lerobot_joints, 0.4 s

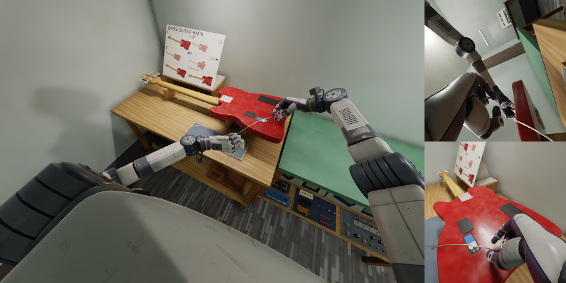R joints 72 9 -60 29 105 -63 -19, 717 -21 967, -35 50 -79, 82 57 0, 6, tips 15 31 124, 16 62 125, 7 43 74, -10 40 66, -22 39 60. L joints 5 39 -29 106 -42 28 4, 521 94 950, 91 -41 -8, 38 89 -26, 5, tips 17 -32 106, 18 -61 108, 7 -44 74, -10 -40 66, -22 -39 59. Torso joints 737. Base. Head 26 53. Camera 117 32 1440, 54 26 -80, 44 -90 0
{"right_j1.pos": 71.8, "right_j2.pos": 8.9, "right_j3.pos": -59.8, "right_j4.pos": 29.1, "right_j5.pos": 105.0, "right_j6.pos": -63.0, "right_j7.pos": -18.5, "right_grip.pos": 6, "right_thumb_x.pos": 14.9, "right_thumb_y.pos": 31.5, "right_thumb_z.pos": 124.3, "right_index_x.pos": 15.5, "right_index_y.pos": 62.0, "right_index_z.pos": 125.4, "right_middle_x.pos": 6.5, "right_middle_y.pos": 43.0, "right_middle_z.pos": 74.2, "right_ring_x.pos": -9.9, "right_ring_y.pos": 40.2, "right_ring_z.pos": 65.9, "right_little_x.pos": -21.6, "right_little_y.pos": 39.1, "right_little_z.pos": 59.5, "left_j1.pos": 4.7, "left_j2.pos": 38.8, "left_j3.pos": -28.5, "left_j4.pos": 106.1, "left_j5.pos": -42.3, "left_j6.pos": 28.5, "left_j7.pos": 4.5, "left_grip.pos": 5, "left_thumb_x.pos": 17.4, "left_thumb_y.pos": -32.4, "left_thumb_z.pos": 106.1, "left_index_x.pos": 18.1, "left_index_y.pos": -61.2, "left_index_z.pos": 107.6, "left_middle_x.pos": 6.6, "left_middle_y.pos": -43.9, "left_middle_z.pos": 73.9, "left_ring_x.pos": -9.7, "left_ring_y.pos": -40.2, "left_ring_z.pos": 65.6, "left_little_x.pos": -21.6, "left_little_y.pos": -38.7, "left_little_z.pos": 59.5, "t1.pos": 737.2, "forward.pos": 0.0, "left.pos": 0.0, "turn_left.pos": 0.0, "pan.pos": 26.0, "tilt.pos": 53.0}

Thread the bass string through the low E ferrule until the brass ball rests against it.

{"right_j1.pos": 73.1, "right_j2.pos": 11.1, "right_j3.pos": -64.7, "right_j4.pos": 39.3, "right_j5.pos": 98.3, "right_j6.pos": -61.4, "right_j7.pos": -15.3, "right_grip.pos": 7, "right_thumb_x.pos": 14.8, "right_thumb_y.pos": 30.7, "right_thumb_z.pos": 124.2, "right_index_x.pos": 15.3, "right_index_y.pos": 62.8, "right_index_z.pos": 124.9, "right_middle_x.pos": 6.2, "right_middle_y.pos": 43.3, "right_middle_z.pos": 74.0, "right_ring_x.pos": -9.9, "right_ring_y.pos": 40.2, "right_ring_z.pos": 65.6, "right_little_x.pos": -21.5, "right_little_y.pos": 39.2, "right_little_z.pos": 59.6, "left_j1.pos": 4.8, "left_j2.pos": 38.8, "left_j3.pos": -28.6, "left_j4.pos": 106.1, "left_j5.pos": -42.3, "left_j6.pos": 28.5, "left_j7.pos": 4.5, "left_grip.pos": 6, "left_thumb_x.pos": 17.4, "left_thumb_y.pos": -31.7, "left_thumb_z.pos": 106.9, "left_index_x.pos": 18.2, "left_index_y.pos": -60.5, "left_index_z.pos": 107.3, "left_middle_x.pos": 6.6, "left_middle_y.pos": -44.0, "left_middle_z.pos": 74.1, "left_ring_x.pos": -9.7, "left_ring_y.pos": -40.1, "left_ring_z.pos": 65.4, "left_little_x.pos": -21.4, "left_little_y.pos": -38.7, "left_little_z.pos": 59.5, "t1.pos": 737.1, "forward.pos": 0.0, "left.pos": 0.0, "turn_left.pos": 0.0, "pan.pos": 25.8, "tilt.pos": 53.0}
